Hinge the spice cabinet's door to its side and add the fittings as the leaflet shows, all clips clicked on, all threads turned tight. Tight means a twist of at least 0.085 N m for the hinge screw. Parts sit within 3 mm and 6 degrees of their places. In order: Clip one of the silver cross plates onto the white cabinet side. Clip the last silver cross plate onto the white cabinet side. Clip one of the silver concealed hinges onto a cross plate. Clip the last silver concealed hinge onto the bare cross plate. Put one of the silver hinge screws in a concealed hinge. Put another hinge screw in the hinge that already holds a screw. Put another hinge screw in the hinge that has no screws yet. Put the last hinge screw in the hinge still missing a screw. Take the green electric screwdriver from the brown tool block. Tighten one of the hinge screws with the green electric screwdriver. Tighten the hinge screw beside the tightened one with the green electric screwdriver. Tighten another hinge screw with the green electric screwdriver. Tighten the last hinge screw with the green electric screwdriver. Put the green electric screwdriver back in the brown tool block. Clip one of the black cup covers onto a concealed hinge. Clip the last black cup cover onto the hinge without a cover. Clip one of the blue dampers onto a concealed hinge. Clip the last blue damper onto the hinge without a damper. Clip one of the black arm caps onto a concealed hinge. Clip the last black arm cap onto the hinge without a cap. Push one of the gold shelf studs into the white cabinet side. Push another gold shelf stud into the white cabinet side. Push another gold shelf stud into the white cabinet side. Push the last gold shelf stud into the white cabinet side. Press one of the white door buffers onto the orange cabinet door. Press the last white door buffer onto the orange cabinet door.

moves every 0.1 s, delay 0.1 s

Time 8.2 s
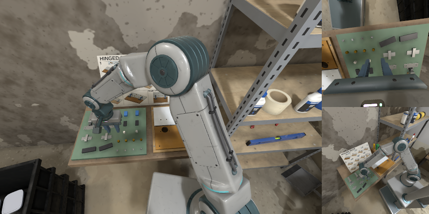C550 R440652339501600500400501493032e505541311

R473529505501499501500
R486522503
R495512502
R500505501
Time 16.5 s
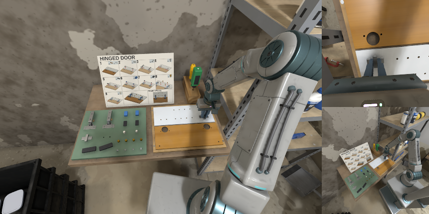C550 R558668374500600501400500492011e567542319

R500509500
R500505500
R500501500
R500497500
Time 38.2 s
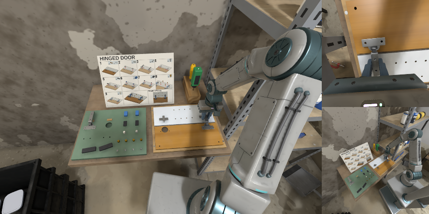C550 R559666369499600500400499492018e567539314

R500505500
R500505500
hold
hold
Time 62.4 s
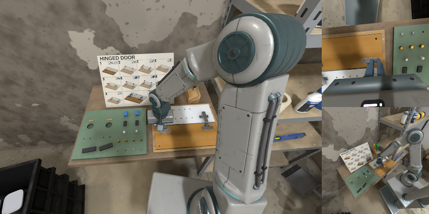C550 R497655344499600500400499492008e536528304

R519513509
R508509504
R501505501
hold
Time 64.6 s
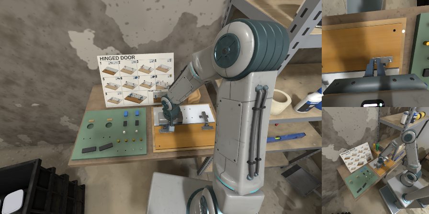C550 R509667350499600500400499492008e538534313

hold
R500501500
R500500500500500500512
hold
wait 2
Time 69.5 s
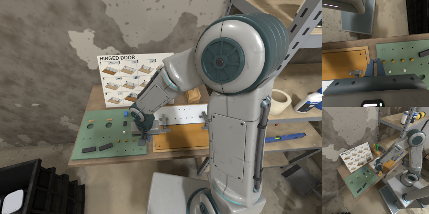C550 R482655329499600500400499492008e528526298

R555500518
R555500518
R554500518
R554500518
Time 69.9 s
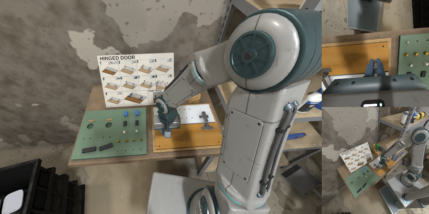C550 R506655338499600500400499492008e538525297

R554500518
R555500518
R555500518
R554501518
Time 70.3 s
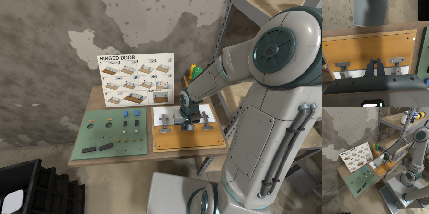C550 R528655345499600500400499492008e547525297

R553504517e528507508
R546509515e526510511
R537513512
R521513507
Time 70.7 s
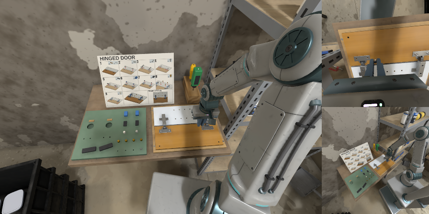C550 R547656352499600500400499492008e558528300

R508509503
R500505500
hold
hold
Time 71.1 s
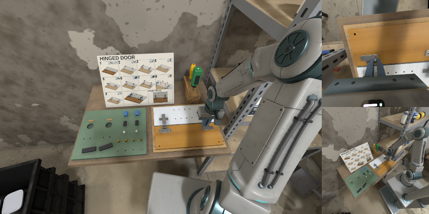C550 R555661354499600500400499492008e561530304

hold
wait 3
R501506500
R501512500
R500513500
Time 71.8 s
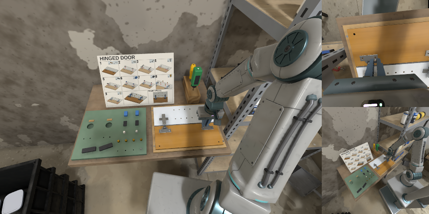C550 R555661355499600501400499492008e561531304

R500509500
R500506499
R500505499
R500503500
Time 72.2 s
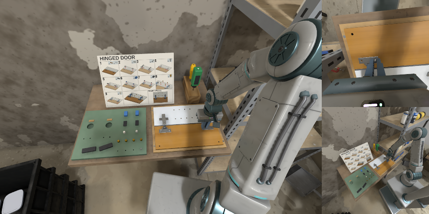C550 R555666354499600501400499492008e562533308

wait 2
R500500500
hold
R500501500
R500503500
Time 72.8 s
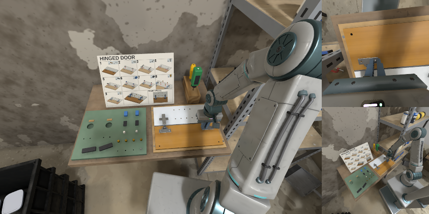C550 R555666354499600500400499492008e562533308

hold
hold
R500501500
R500500500499500500512
hold
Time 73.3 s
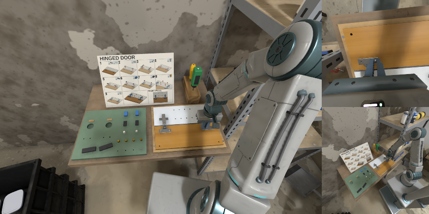C550 R555667354499600501400499492008e562533309

R500500500500500500500
hold
R500499500
hold
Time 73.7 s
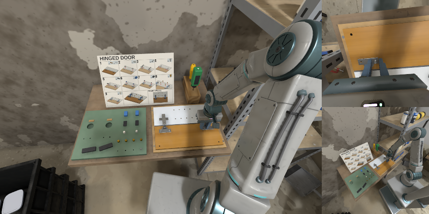C550 R555667354499600500400499492020e562533309

hold
hold
R500491500
R496482499500500500506
R482475493
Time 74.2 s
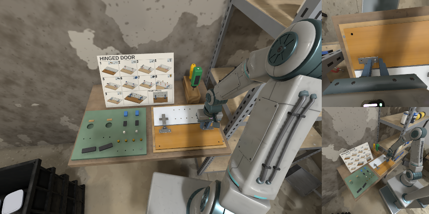C550 R554664354499600500400499492020e562533307

R466475487
R453482483
R448491481
R446498481
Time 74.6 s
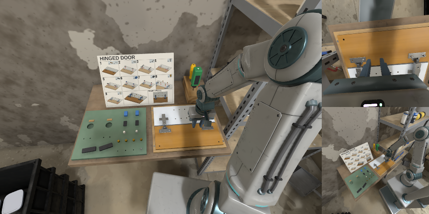C550 R540656349500600500400500492026e554527299

R446500481
R445500480
R445500480
R446500481
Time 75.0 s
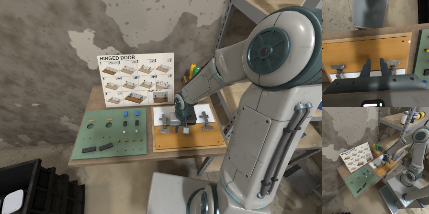C550 R518656341500600500400500492026e544525297

R446500481
R446500481
R445501480
R446504480
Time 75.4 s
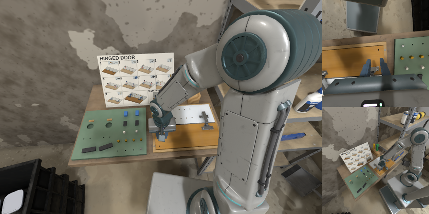C550 R499656334500600500400500492026e534525297

R448507481
R456514485
R467520488
R482518493e482511513
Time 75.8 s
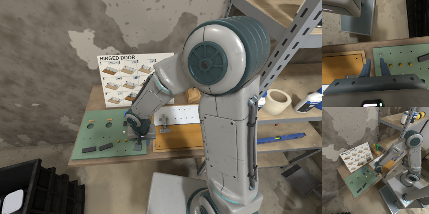C550 R479659326500600500400500492026e522528300

R493512498e492507509
R499505500501500501500e498503504
hold
hold
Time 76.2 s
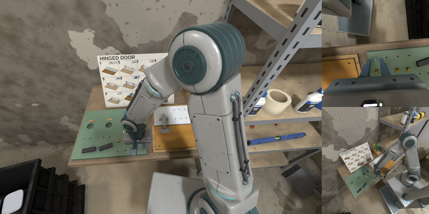C550 R474664324499600500400499492026e517532304

hold
hold
R501505500
R501510500
R500512500
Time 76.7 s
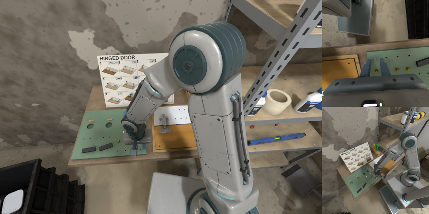C550 R474665324499600500400499492026e516532304

R500510500
hold
hold
R500500500
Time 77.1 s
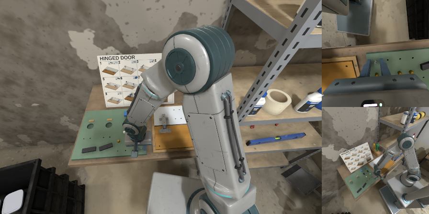C550 R474669324499600500400499492026e514534306

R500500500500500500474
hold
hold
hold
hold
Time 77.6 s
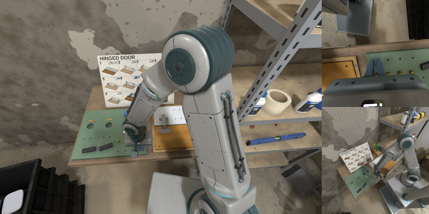C550 R474669324499600500400499492008e514534306

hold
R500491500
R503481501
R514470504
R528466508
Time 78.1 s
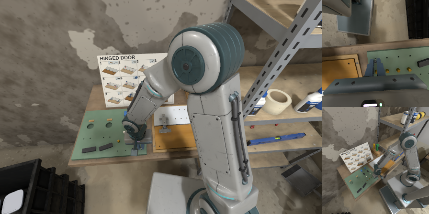C550 R475664324499600500400499492008e516532304

R542474513
R550486516
R554496518
R555499518
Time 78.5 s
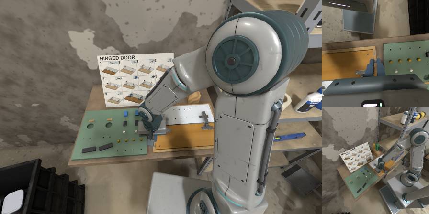C550 R492655330499600500400499492008e530525297

R556500518
R556500518
R555500518
R555500517
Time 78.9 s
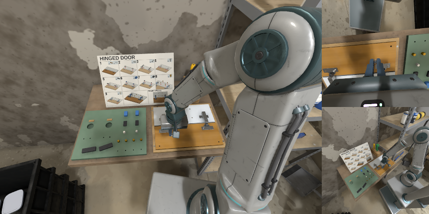C550 R514655338499600500400499492008e540524295

R555500518
R556500518
R555500518
R555500517
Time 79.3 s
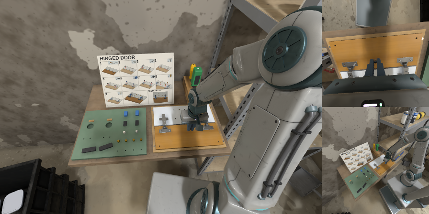C550 R536655345499600500400499492008e549524296

R555501518e528507506
R554504517
R548509515
R538513512
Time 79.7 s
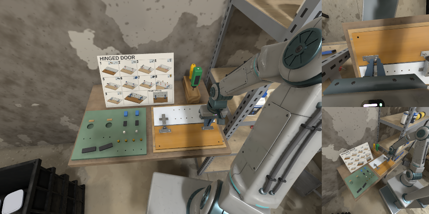C550 R558656353499600500400499492008e560527298

R521513507
R508510503
hold
hold
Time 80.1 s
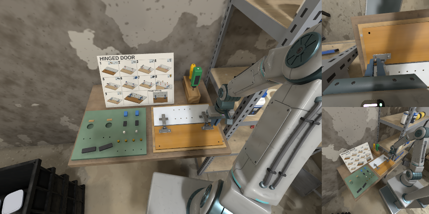C550 R566661355499600501400499492008e566531302

R500500500
hold
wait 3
R500506500
R500512500499500500500
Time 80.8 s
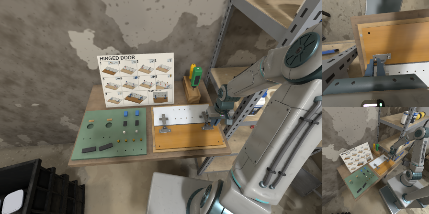C550 R566661355499600501400499492008e566531303

R500513500
R500509501
R500506500
R500505500
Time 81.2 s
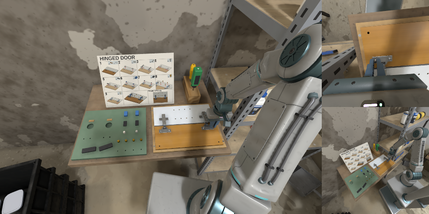C550 R566665355499600500400499492008e567534306

hold
hold
hold
R500502500
R500503500
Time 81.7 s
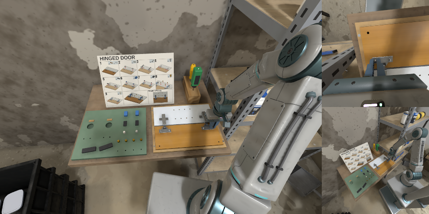C550 R566666355499600500400499492008e567534307

R500503500
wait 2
R500501500
R500500500500500500512
hold
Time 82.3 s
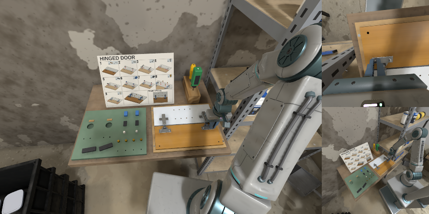C550 R566667355499600500400499492008e567534308

hold
hold
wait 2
R500488500
R499475502500500500540
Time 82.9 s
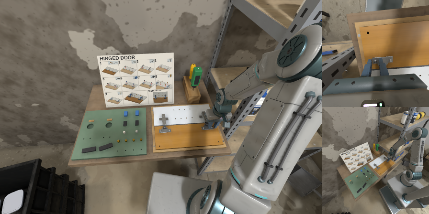C550 R566667355499600500400499492020e567534308

R497460509502500500540
R494454516504500500540
R492457524510500501500
R491466528516500502500
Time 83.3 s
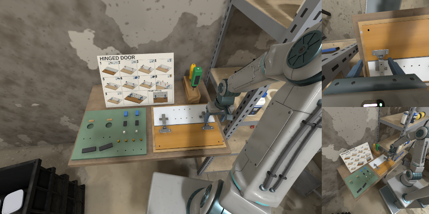C550 R565653359499600503400500492077e564528299

R490473534520500502500
R488475538520500502500
R486475542521500502500
R486475543521500501500
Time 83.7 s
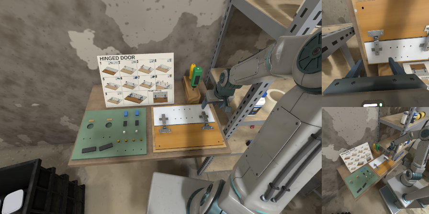C550 R560641372497596527400499492077e560525291

R486475542521500501500
R485475542521500502500
R486475542521500502500
R486475542521500502500
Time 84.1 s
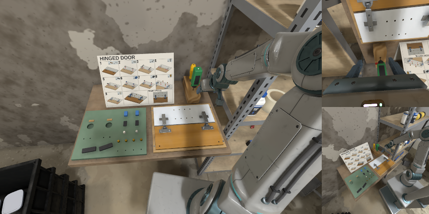C550 R555630389495584553400499492077e559524290

R487477538519500501500
R489480532516500501500
R493488522511500501500
R497496512
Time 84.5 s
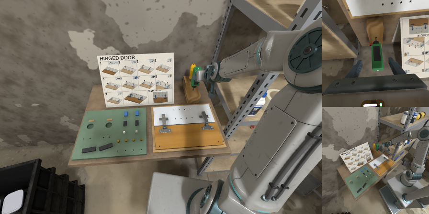C550 R550622403494570572400500492077e558525294

R499501505
hold
hold
hold
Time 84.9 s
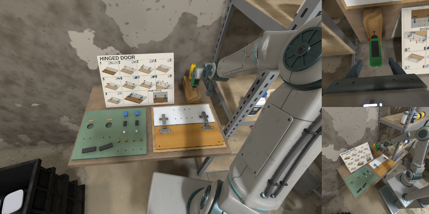C550 R548620407493564576400499492077e558526296

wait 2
R499506505
R498512512
R497520520
R497522524
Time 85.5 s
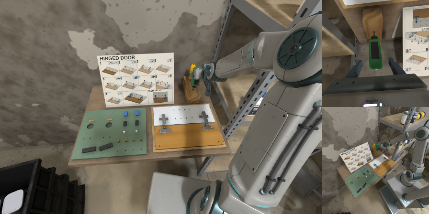C550 R548623410493565576400499492077e558527299

R498521523
R498517519
R499511513
R499507508
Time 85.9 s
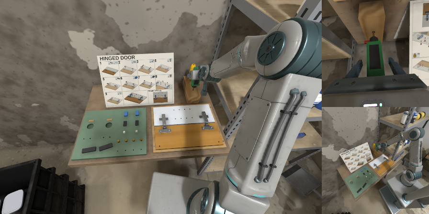C550 R547631419493565576400499492077e558533309

R500503504
hold
hold
R500499500501500500460
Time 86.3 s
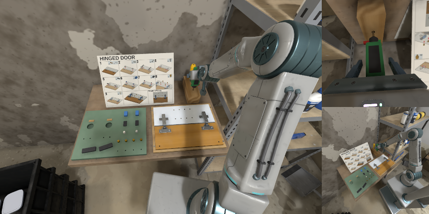C550 R547632421493564576400499492077e557535312

R500499500501500500460
R500500500500500500460
R500500500500500500460
R500500500500500500490
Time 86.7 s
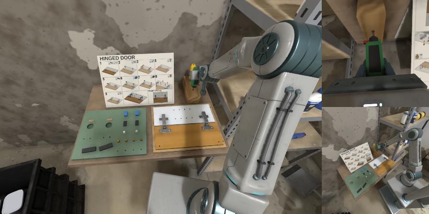C550 R547632421493564577400499492042e557535312

R500500500500500500490
R500500500500500500490
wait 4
R500490500
R500478500
R501467499
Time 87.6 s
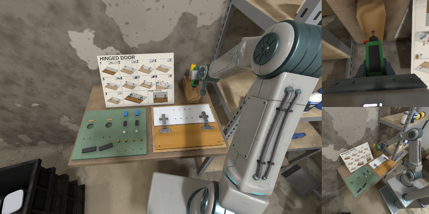C550 R547632421493564577400499492042e557534312

R501463499
R501466500499500500500
R499469499
R500472493
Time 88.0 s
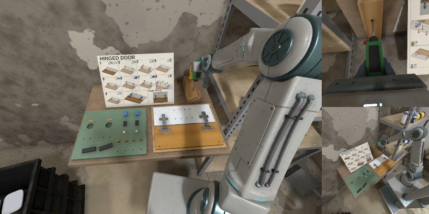C550 R547620421493564577400499492042e556530304

R501476484
R503484468
R506492456
R508497455
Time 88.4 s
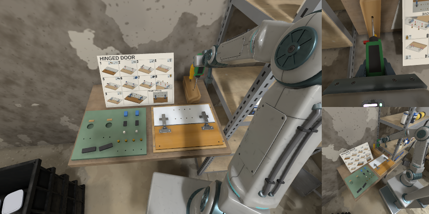C550 R547609414493564576400499492042e556525295

R508499461
R508501466
R509501468
R510501469
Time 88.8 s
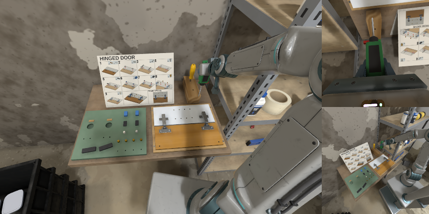C550 R550609398493564576400500492042e559521280

R510500471
R511501471
R513501469
R514501468
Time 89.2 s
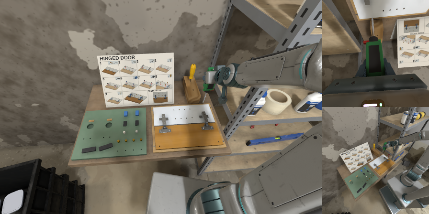C550 R555609386493565576400500492042e563520269

R515501466
R517501461
R519502458
R516501464
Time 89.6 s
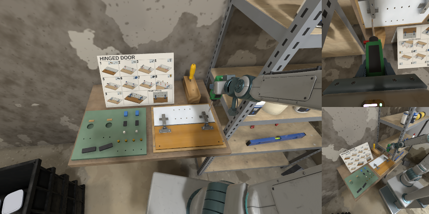C550 R561610371493565576400500492042e568521255

R511501475
R505500488500500500500
hold
hold
